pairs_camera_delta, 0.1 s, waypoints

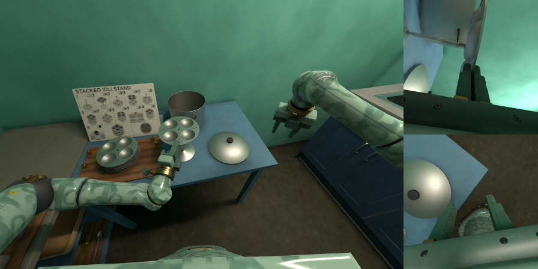R 318 -9 529, 10 57 82, 88 33 -34, 50. L -107 41 570, 18 -73 67, 0 -68 -74, 3. Base. Head -2 47. Camera 624, 0 -68 -73

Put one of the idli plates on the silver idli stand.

R: position x=+0 y=+0 z=-1 rotation rx=+0.1 ry=-0.2 rz=-0.7 | L: position x=+0 y=+9 z=+11 rotation rx=-0.2 ry=-0.1 rz=+0.0 grip=-2 | base forward=-1 left=+1 turn_left=+0.0 | head pan=-0.3 tilt=-0.1
